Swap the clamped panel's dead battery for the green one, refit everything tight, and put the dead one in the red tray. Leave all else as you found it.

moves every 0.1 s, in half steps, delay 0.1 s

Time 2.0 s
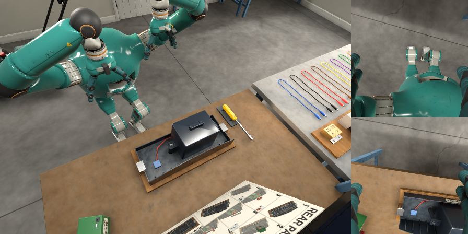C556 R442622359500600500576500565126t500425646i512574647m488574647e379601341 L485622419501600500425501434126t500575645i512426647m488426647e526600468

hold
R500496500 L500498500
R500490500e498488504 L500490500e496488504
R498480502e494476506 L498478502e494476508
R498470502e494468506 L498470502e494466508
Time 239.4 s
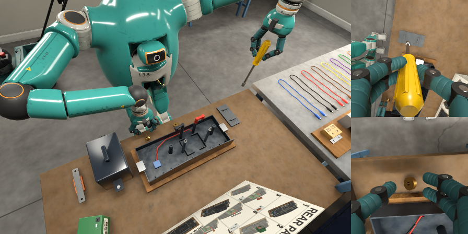C556 R471672345502600501588497547035t500473646i512526646m488526647e403592318 L577596385500600500562500422013t500516645i512488645m488484646e590562454

R532524495e534512497
R526528495
R512524498
R504520500
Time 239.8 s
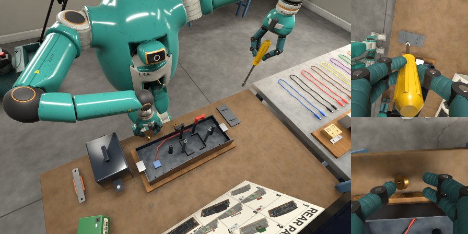C556 R476676344502600502588498547035t500473646i512526646m488526647e408594317 L577596385500600500562500422013t500516645i512488645m488484646e590561454

R504514500
R506508502
R508502502
R510500500
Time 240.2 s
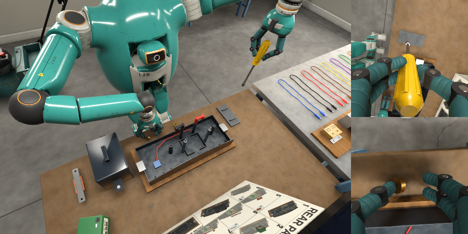C556 R477679344502600501588498547035t500473646i512526646m488526647e410597317 L577596385500600500562500422013t500516645i512488645m488484646e590561454

R510500500
R510500502
R508498502
R504488500
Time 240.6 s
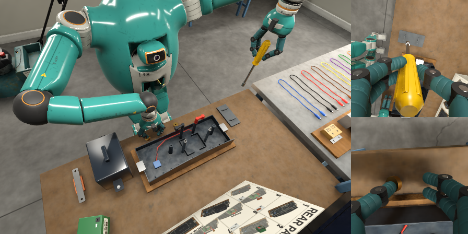C556 R479679344502600501588498547035t500473646i512526646m488526647e412597317 L577596385500600500562500422013t500516645i512488645m488484646e590561454

R498478500
R494474500
R492472498
R488470498
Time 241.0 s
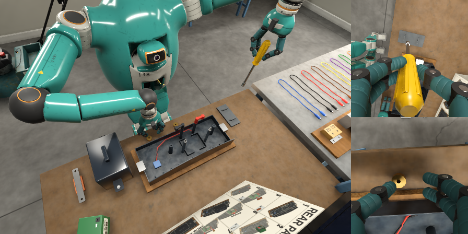C556 R478673344502600501588497547035t500473646i512526646m488526647e410594317 L577596385500600500562500422013t500516645i512488645m488484646e590561454

R486470498
R490482498
R496494500
hold
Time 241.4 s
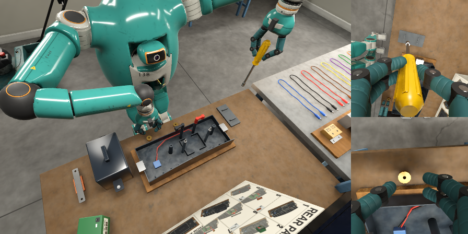C556 R476669344502600501588497547035t500473646i512526646m488526647e408591317 L577596385500600500562500422013t500516645i512488645m488484646e590561454

hold
R496462490500502500500t500496500i500504500m500504500
R492424478500506500500t500488500i500512500m500513500
R485408462500508500500t500480500i500520500m500520500
R477412444500510500500t500479500i500522500m500522500e452444513
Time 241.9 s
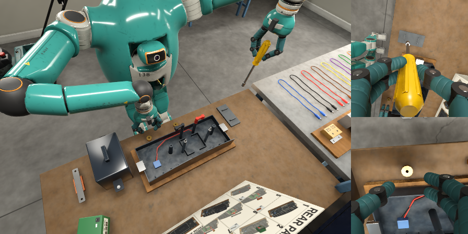C556 R475659341502600501590497544048t500466646i512532647m488532647e402583318 L577596385500600500562500422013t500516645i512488645m488484646e590561454

R468422425500510500500
R462434411500510502500
R458448399500510502500
R456460393500510500500i500501500
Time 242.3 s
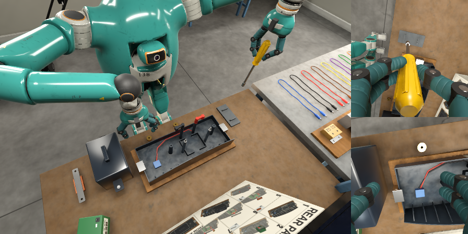C556 R468642324502600501593497537084t500449646i512550647m488550647e390576322 L577596385500600500562500422013t500516645i512488645m488484646e590562454

R454474391498512502500t500499500
R454482389498512502500
R454490389498510502500e490498504
R452496387498510500500
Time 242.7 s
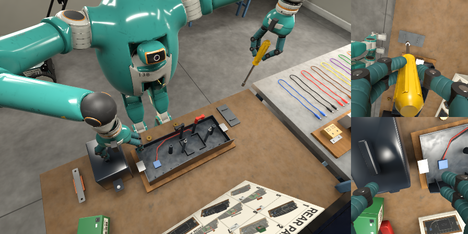C556 R458637299502600501596498529085t500448646i512551647m488551647e385576323 L577596385500600500562500422013t500516645i512488645m488484646e590561454

R454502389498510500500
R454510389498510502500
R454520389498510502500
R456528393498510502500
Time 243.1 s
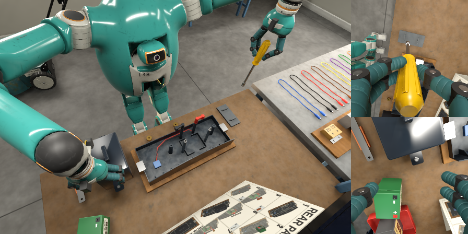C556 R447638275502600501598498522086t500448646i512551647m488551647e389579322 L577596385500600500562500422013t500516645i512488645m488484646e590561454

R460544405498510502500
R468552423498508502500
R481536456
R496512486
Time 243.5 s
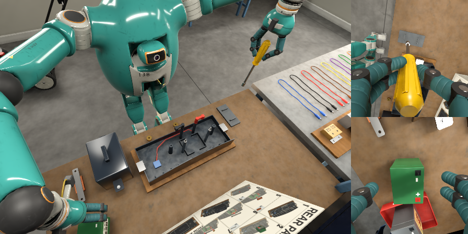C556 R439647256501600502599498516086t500448646i512551647m488551647e398586319 L577596385500600500562500422013t500516645i512488645m488484646e590562454

R502502498
R502502500498500500500
R502508498
R508536482498502500500
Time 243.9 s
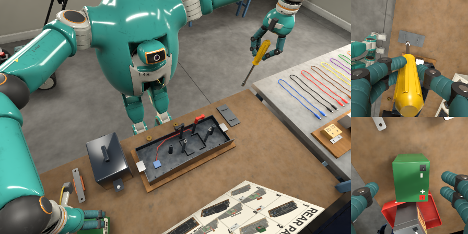C556 R439647255501600500599499516086t500448646i512551647m488551647e398587319 L577596386500600500562500422013t500516645i512488645m488484646e590561454

R511564468e552534491
R509566474
R506550486
R502540496
